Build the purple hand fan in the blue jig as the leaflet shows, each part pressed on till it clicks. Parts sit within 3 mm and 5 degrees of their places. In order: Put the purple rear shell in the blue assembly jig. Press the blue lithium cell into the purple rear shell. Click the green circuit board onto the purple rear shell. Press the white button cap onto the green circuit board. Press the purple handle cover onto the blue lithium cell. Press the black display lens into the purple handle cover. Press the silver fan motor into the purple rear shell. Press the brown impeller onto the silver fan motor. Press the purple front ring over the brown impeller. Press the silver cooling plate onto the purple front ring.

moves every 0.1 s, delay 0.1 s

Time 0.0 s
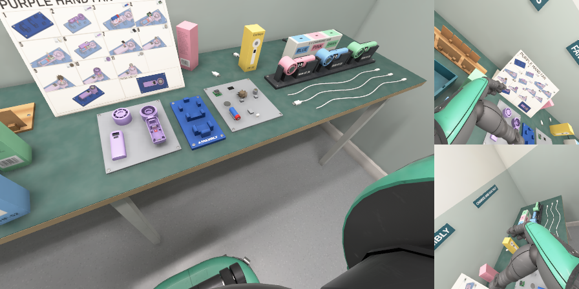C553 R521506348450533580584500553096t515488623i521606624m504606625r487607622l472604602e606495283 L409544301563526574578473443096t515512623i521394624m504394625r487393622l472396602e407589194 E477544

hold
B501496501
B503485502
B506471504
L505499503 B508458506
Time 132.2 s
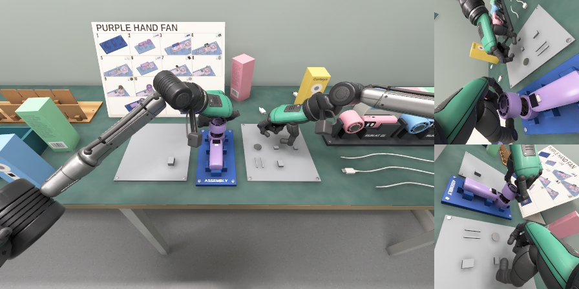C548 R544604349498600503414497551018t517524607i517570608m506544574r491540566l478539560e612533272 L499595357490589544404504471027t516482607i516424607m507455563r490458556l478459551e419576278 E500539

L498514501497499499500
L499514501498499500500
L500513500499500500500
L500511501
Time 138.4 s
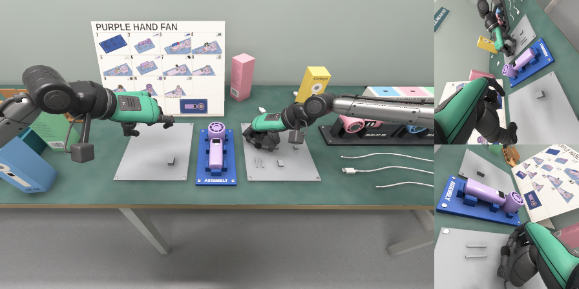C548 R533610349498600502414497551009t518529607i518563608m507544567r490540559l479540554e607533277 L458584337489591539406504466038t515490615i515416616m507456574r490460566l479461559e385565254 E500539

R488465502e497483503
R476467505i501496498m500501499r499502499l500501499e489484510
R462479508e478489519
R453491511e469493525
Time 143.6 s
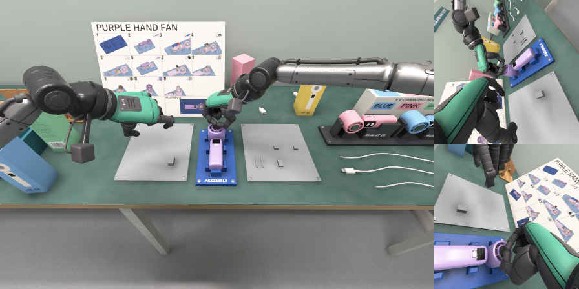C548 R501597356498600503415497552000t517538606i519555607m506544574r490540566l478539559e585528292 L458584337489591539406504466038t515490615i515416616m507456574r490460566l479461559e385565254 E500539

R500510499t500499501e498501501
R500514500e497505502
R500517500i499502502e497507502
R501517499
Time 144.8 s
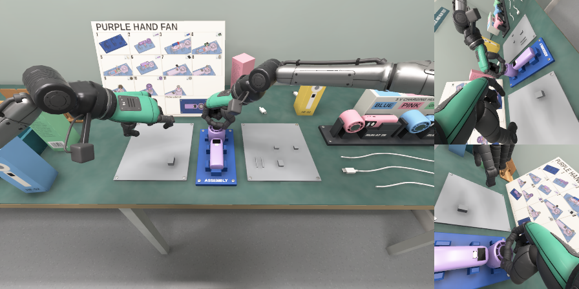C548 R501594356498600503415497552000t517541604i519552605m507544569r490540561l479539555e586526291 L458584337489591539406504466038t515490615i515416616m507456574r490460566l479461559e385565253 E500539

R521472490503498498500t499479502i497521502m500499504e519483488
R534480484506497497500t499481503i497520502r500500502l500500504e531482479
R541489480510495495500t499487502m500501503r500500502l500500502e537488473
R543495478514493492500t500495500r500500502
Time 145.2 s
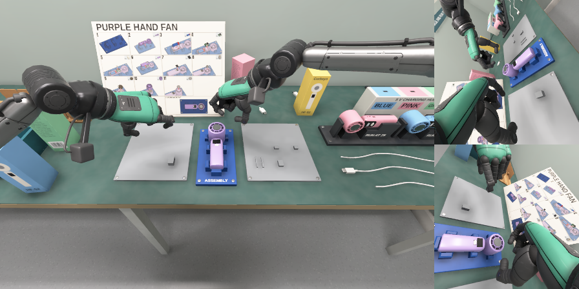C548 R514585351502599512412496548022t516521607i516574607m506543573r490540564l479539559e598519284 L458584337490591539406504466038t515490615i515416616m507456574r490460566l479461559e385565254 E500539

R543498478517491491500r500500502
R542498478517491492500t500500499
R540498480513493494500
R537499483509496496500
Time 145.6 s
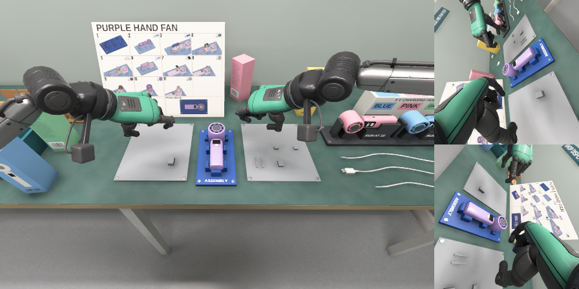C548 R532584343510593536407496536025t517519607i516575608m506544574r490540566l479539559e614521267 L458584337490591539406504466038t515490615i515416616m507456574r490460566l479461559e385565254 E500539

R528499488505498497500
R519499492
R509500496
hold
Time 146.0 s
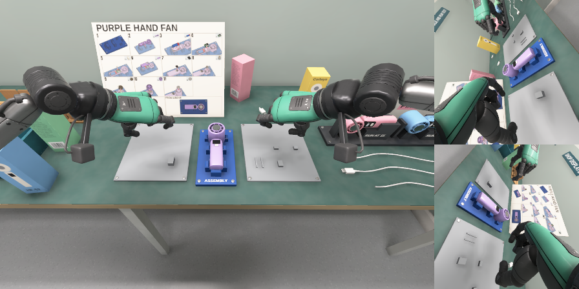C548 R541584339512591540406497534025t516519607i516575607m506544574r490540566l479539559e620524258 L458584337489591539406504466038t515490615i515416616m507456574r490460566l479461559e385565254 E500539

R500500500
R500500500500500500500e500496500
hold
hold
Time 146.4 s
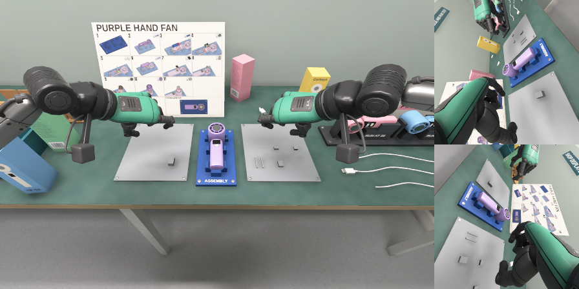C548 R541584339512591540406497534025t516519607i516575607m506544574r490540566l479539559e620523258 L458585337489591539406504466038t515490615i515416616m507456574r490460566l479461559e385565254 E500539

hold
hold
hold
hold
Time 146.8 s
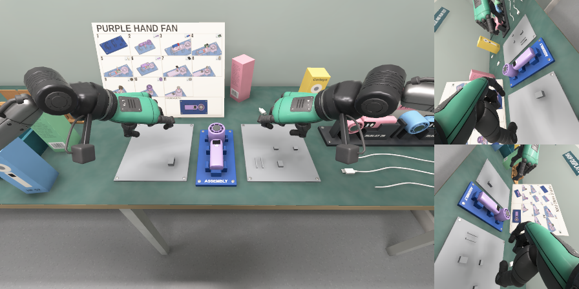C548 R541584339512591540406497534025t516519607i516575607m506544574r490540566l479539559e620523258 L458585337489591539406504466038t515490615i515416616m507456574r490460566l479461559e385565254 E500539

hold
hold
hold
hold
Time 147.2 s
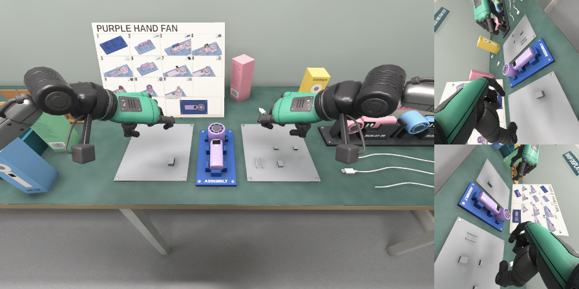C548 R541584339512591540406497534025t516519607i516575607m506544574r490540566l479539559e620523258 L458585337489591539406504466038t515490615i515416616m507456574r490460566l479461559e385565254 E500539

done
